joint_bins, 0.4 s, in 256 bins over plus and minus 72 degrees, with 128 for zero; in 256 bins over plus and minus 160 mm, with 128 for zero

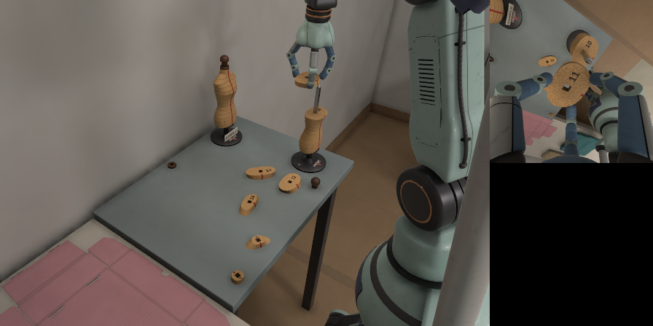R joints 41 6 97 6 70 144, 337 -281 1128, 1 0 -100, -99 12 -1, 62, tips 0 -39 146, 33 19 147, -34 19 146. Torso joints 261. Base. Camera 37 634 1576, 37 -70 -61, -88 -48 1

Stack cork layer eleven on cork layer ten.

131 129 127 128 128 125 84 128 128 128 128 128 128 128 128 128 128 128 128 128
